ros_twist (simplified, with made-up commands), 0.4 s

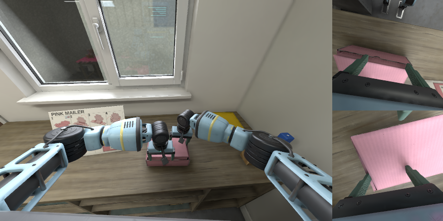R 528 -60 93, 1 11 -99, -5 99 11, 95. L 412 37 117, 0 -1 -100, -5 100 -1, 104. Base. Camera 117 3 679, 78 3 -63, 3 -100 0

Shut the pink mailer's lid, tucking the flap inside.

right_twist: {linear: {x: 0.000, y: 0.000, z: 0.003}, angular: {x: 0.00, y: 0.00, z: 0.00}}
right_gripper: {position: 0.096}
left_twist: {linear: {x: 0.080, y: 0.011, z: -0.034}, angular: {x: 0.00, y: 0.00, z: 0.00}}
left_gripper: {position: 0.055}
cmd_vel: {linear: {x: 0.000, y: 0.000}, angular: {z: 0.000}}
